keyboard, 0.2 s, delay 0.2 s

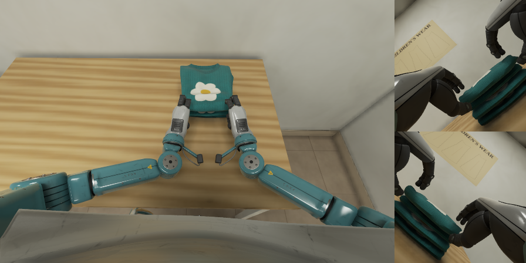R 111 512 392, -10 58 81, -6 -82 57, 36, tips 15 21 124, 21 73 125, 4 72 125. L -37 512 392, 11 57 81, -7 82 -57, 36, tips 15 -21 124, 21 -72 125, 4 -72 125. Base. Camera 1401, 0 86 51, 100 0 0

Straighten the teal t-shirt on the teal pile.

R> s6 z2 L> s6 z2
